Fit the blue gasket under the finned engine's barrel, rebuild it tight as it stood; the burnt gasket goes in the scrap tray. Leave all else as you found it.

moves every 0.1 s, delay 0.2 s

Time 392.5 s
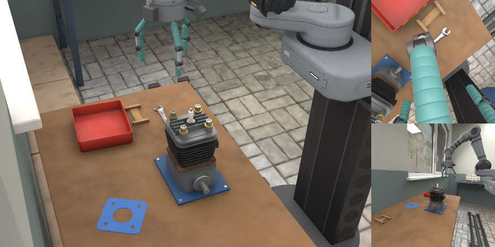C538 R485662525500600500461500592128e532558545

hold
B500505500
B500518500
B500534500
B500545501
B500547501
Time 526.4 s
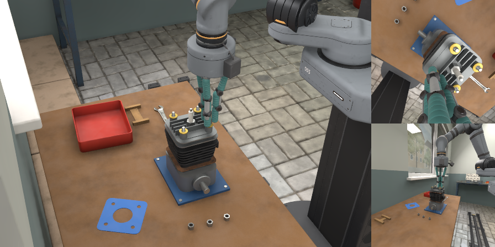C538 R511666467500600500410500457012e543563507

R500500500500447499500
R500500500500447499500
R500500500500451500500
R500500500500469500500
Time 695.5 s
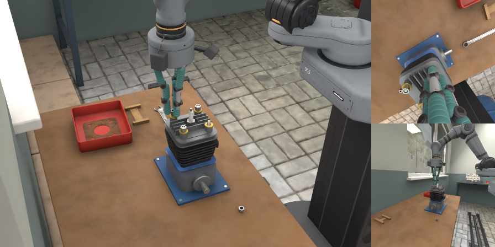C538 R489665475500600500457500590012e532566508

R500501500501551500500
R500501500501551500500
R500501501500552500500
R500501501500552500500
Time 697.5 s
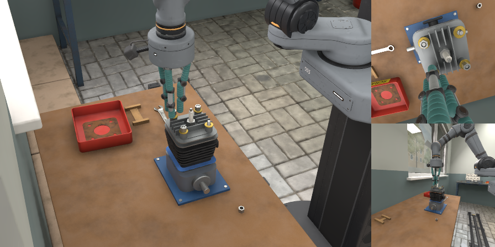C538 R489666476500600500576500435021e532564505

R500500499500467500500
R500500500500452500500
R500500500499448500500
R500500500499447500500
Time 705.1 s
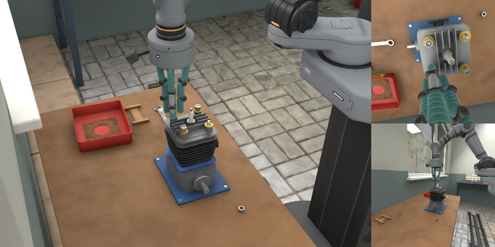C538 R489666476500600500593500463021e532564505

R500500500499447500500
R500500500500447500500
R500500500500447500500
R500500500500448499500
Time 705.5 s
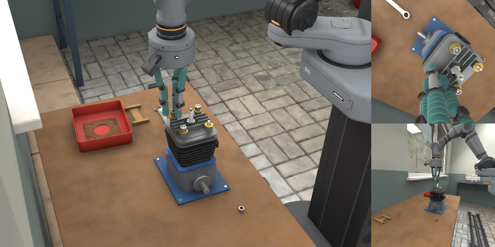C538 R489666476500600500591500541021e532565506

R500500500500448499500
R500500500500447500500
R500500500499447500500
R500500500499447500500
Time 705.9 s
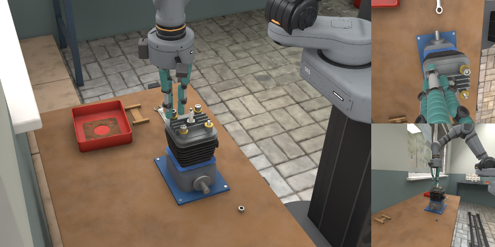C538 R489666476500600500534500594021e532565507

R500500500500447500500
R500500500500447500500
R500500500500447499500
R500500500500448499500
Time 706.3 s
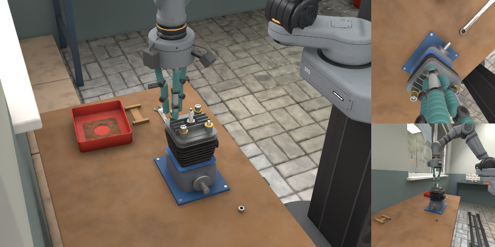C538 R489666476500600500455500589021e532566507

R500500500500448500500e499504503
R500500500500447500500
R500500500500447500500
R500500500500447500500
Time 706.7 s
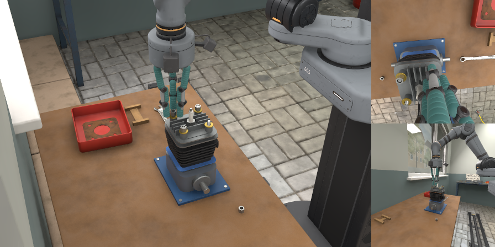C538 R489666476500600500404500530021e532567508

R500500500500447499500
R500500500500447499500
R500500500500448500500
R500500500500448500500
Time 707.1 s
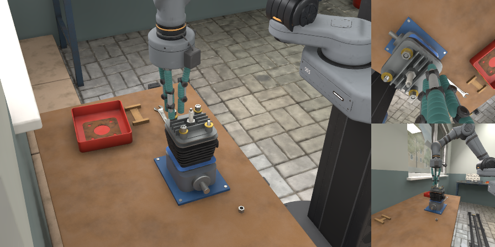C538 R489666476500600500418500443021e532567508

R500500500500447500500
R500500500500450500500
R500500500500469500500
hold
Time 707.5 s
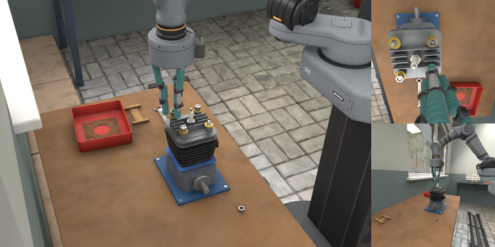C538 R489666476500600500478500402021e532567509

R500500500500499500500
R500500500500500500479
hold
hold
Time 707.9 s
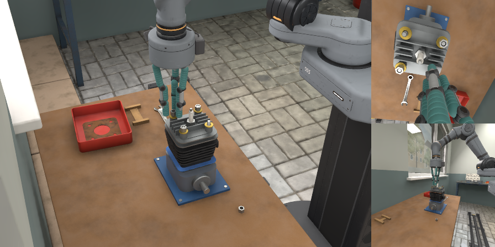C538 R489666476500600500482500402020e532567509

hold
hold
hold
R500500500500504500500
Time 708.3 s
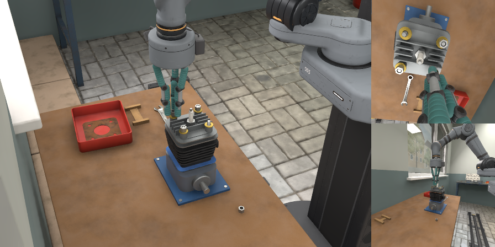C538 R489666475500600500482500402012e532567509

R500500500500523500500
R500500501500542500500
R500500501500551500500
R500500500500553500500e499502501
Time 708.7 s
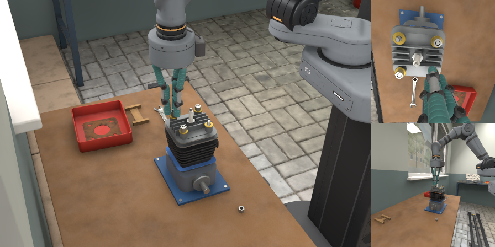C538 R489666475500600500450500413012e532567509

R500500500500553500500
R500500501500553500500
R500500501500553500500
R500500501500553500500
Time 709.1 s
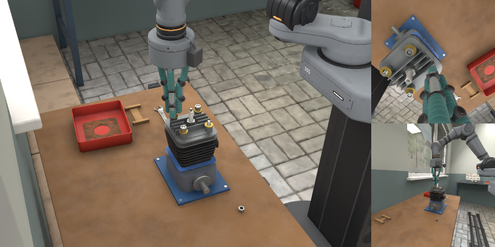C538 R489666475500600500403500476012e532567509

R500500501500553500500
R500500500500553500500
R500500500501552500500
R500500501501552500500
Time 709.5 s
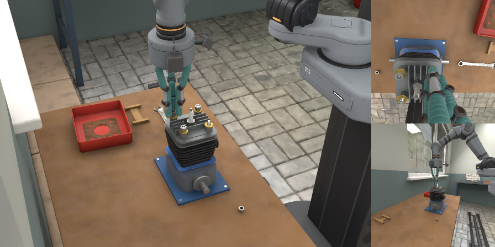C538 R489666475500600500416500554012e532566508

R500500501500553500500
R500500501500553500500
R500500501500553500500e500501501
R500500500501553500500
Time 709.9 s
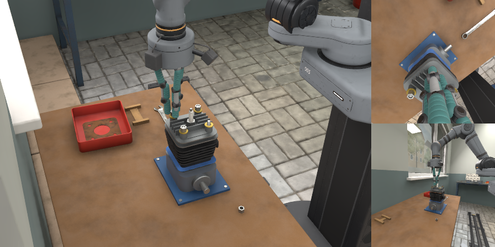C538 R489666475500600500480500598012e532566507

R500500501501553500500
R500500501500553501500
R500500501500552501500
R500500500501552500500
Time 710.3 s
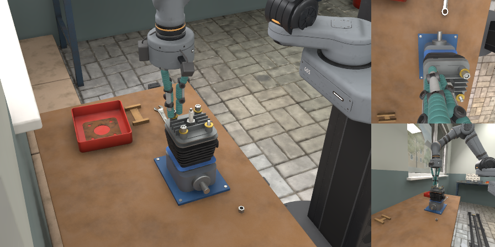C538 R489666475500600500557500582012e532565507

R500500500501553500500
R500500500500553500500
R500500501500553500500
R500500501501553500500e500500500
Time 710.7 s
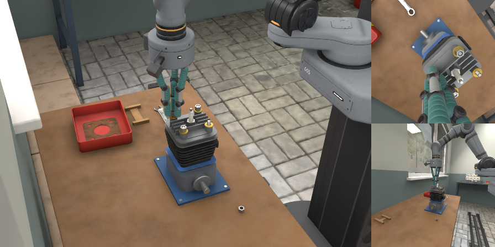C538 R489666476500600500599500516012e532565506

R500500500501553500500
R500500500500549500500
R500500500500530500500
R500500500500510500500
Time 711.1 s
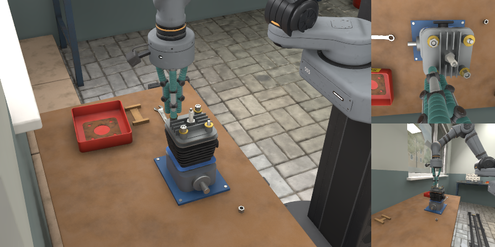C538 R489666476500600500581500442012e532564505

hold
R500500501500500500500
R500500500500500500510
R500500500500500500509
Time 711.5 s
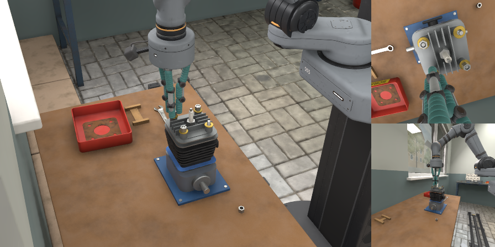C538 R489666476500600500576500435012e532564505

R500500500
hold
R500500500500496500500
R500500500500478500500
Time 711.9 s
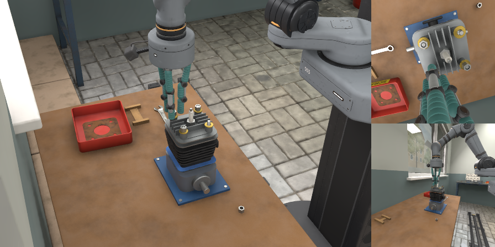C538 R489666476500600500576500435021e532564505

R500500500500458500500
R500500500500449500500
R500500500500447500500
R500500500500447500500
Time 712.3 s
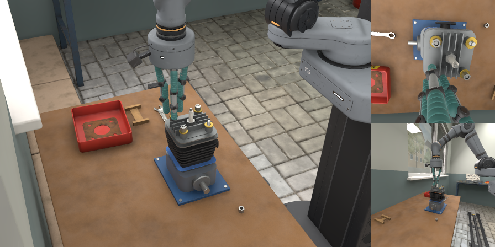C538 R489666476500600500598500482021e532565506

R500500500500447500500
R500500500500447499500
R500500500500447499500
R500500500499447500500
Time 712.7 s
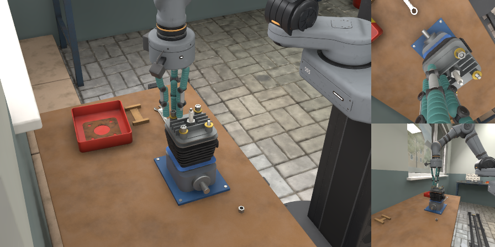C538 R489666476500600500581500559021e532565506

R500500500499448500500
R500500501500448500500
R500500500500447500500
R500500500500447499500
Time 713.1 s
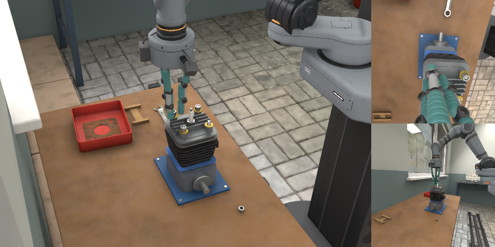C538 R489666476500600500504500600021e532565507

R500500500500447499500e498505504
R500500500500447500500
R500500501500447500500
R500500499500448499500
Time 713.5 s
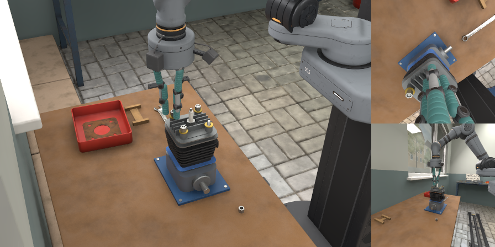C538 R489666476500600500438500579021e532567508

R500500499500448499500
R500500500499447500500
R500500501499447500500
R500500501500447500500
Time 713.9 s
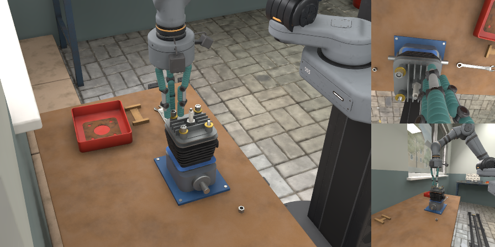C538 R489666475500600500400500510021e532567508

R500500499500447500500
R500500499500447500500
R500500500500447500500
R500500500500447500500
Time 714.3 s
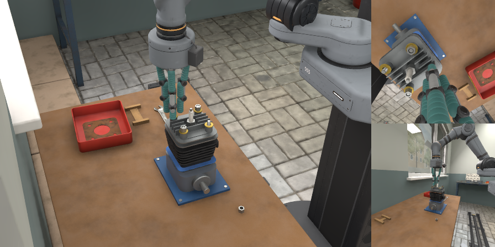C538 R489666476500600500424500435021e532567509

R500500500500451500500
R500500500501470500500
R500500500501490500500
R500500500500499500500
